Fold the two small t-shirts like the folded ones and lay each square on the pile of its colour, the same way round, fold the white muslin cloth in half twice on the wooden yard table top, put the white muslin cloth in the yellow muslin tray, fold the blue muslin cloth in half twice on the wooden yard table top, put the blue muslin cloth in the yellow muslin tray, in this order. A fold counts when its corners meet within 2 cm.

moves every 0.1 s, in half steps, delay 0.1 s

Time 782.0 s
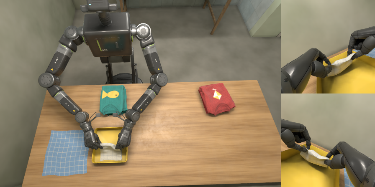C565 R440749278544580460512450414000t514540625i517553626m506545563r490543556l478542551e360701370 L465749278460580456505550586000t515460623i518445624m506455563r490457556l478458551e533724383

R500516526520500503500 L498518528520500499500
R501514522522500503500 L498516526522500499500
R499514520522498505500e513448485 L501514524522500497500
R499512518520498505500e517450485 L499512520520502497500
R501510516516500503500e519458487 L497508518516502499500
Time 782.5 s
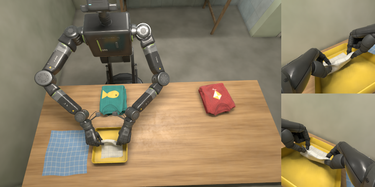C565 R439754284542587475514467407000t514540625i517553626m506545563r490543556l478542551e361691367 L465754285461587471506533594000t515460623i518445624m506455563r490457556l478458551e536721383

R501508512514500503500e519466489 L499506514514500499500
R499506510512500503500e517472491 L499504512512500499500
R500502508510500501500e514478493 L500502508510500501500
Re508488496 L500500506
R500498504
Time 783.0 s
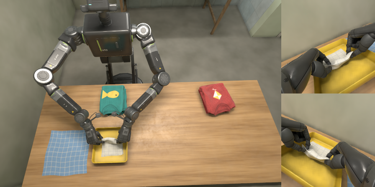C565 R439756287540591486514479403000t514540625i517553626m506545563r490543556l478542551e365683365 L464756289461591483506521597000t515460623i518445624m506455563r490457556l478458551e536718381

R500498504500500502500
hold
hold
R502500504498500500500 L500500504498500500500
R502502506496500500500 L500502506496500500500
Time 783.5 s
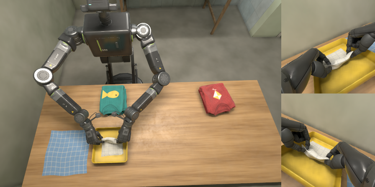C565 R439756287540591486514479403000t514540625i517553626m506545563r490543556l478542551e365682365 L464757289461591483506521598000t515460623i518445624m506455563r490457556l478458551e536718381

R499506510494500498500 L502504508492500500500
R499506510492500498500 L501506510492500502500
R499504510492500500500 L499506510492500502500
R500502508492500500500 L500502508
L500500506498500500500
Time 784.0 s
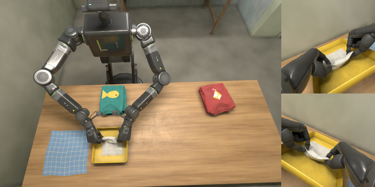C565 R439758289540590482514474404000t514540625i517553626m506545563r490543556l478542551e361689367 L464758290461589478506526596000t515460623i518445624m506455563r490457556l478458551e537721384

hold
hold
hold
L500498500
R500496500t502517493i502482492m500500502r500499502l500500501 Lt502486495i501514494
R500496498502500500500t502505497i500495497m500499506r500499504l501497503 L502496500t501489496i500512495
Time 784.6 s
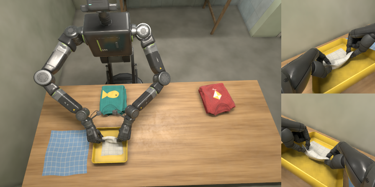C565 R439758289541589480514472405000t514540625i517553626m506545563r490543556l478542551e360691368 L464758291461589477506527596000t515460623i518445624m506455563r490457556l478458551e537722384

R500496498t501500499i498500499m500497509r501497507l501498507 L502496500t501490497i501510496
R502494498502500500500t501492500i495507499m500499508r500498507 L502496498502500500500t502494498i501506498m500500502r500501502l500501501
R500494498t503495501i497504500m500500506r500499505l500500504 L502496498t501501500i500499500m500501504r500501504l501503503
R500494496502500500500t501491500i497509499m500501503r500501503l500500502 L502494498502500500500t500510501i498491501m500501509r500503507l501502507
R500496498t500497500i499504500r500500502 L502494498t500508502i498493501m500501505r500502507
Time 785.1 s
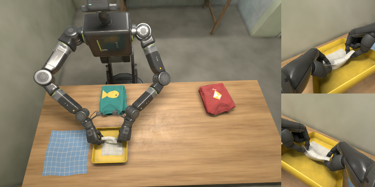C565 R439758288541589481514474405000t515536624i516557625m506543573r490540564l479539558e361689367 L464758290461589478506526596000t515461623i517445624m506455564r490458558l478460552e537721384

R502494498502500500500t500493500i499507500r500500501 L500494498502500500500t500512502i498489501m500500503r500501505l500500504e498488492
R500496498t500497500i500503500 L500496500t500504500i499497500m500500502l500500502
Rt500494500i500506500 L502496500t500505500i500495500r500500502
L502496500502500498500m500500502
R500496502 Lm500500502
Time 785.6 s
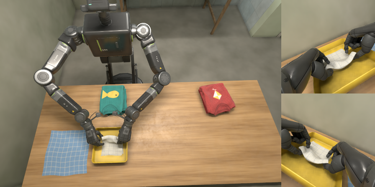C565 R439757287541590483514475404011t515528624i515565625m506543574r490540566l479539559e363687366 L465758289461590480506525597012t515472624i515434625m507456571r490460565l479461559e537719383

L500496502500500500500
Lm500500502
L500498502
R502498502502500500500 Li500499500
R500496506504500502500 L502496506504500500500
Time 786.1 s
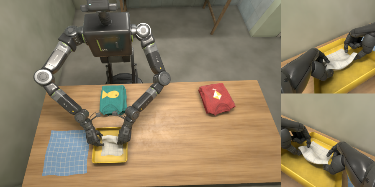C565 R439757287541590483514475404015t515525624i515568625m506543574r490540566l479539559e363687366 L465757289461590480506524597015t515474625i515432625m507456574r490460566l479461559e537719382

R500492508506500502500t500499500i499501500 L501494510506500500500t501501500
R497492512510500503500 L503490512510500499500
R497490514512500501500t500498500i500502500 L503490514512500499500t500502500i499499500
R495488516514500501500 L503486514512500499500i500499500
R493484514514500503500t500498500i500502500 L505484514514500499500t500502500i500498500
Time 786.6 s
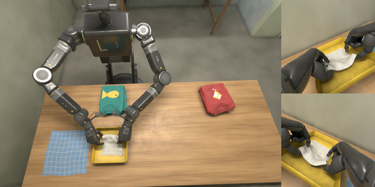C565 R439756289540591489514482403017t515525624i515569625m506543574r490540566l479539559e364681365 L465756291462591486506517598017t515476625i515431625m507456574r490460566l479461559e538717382

R495478510512500503500 L505478510512500499500i500499500
R496474508512500503500e526446496 L506474506512500501500i500499500
R496468506510500503500e520452499 L504468504510500501500
R496462504508500502500e510462503 L504464504508500498500
R498462504506500500500e498480504 L502462504506500498500
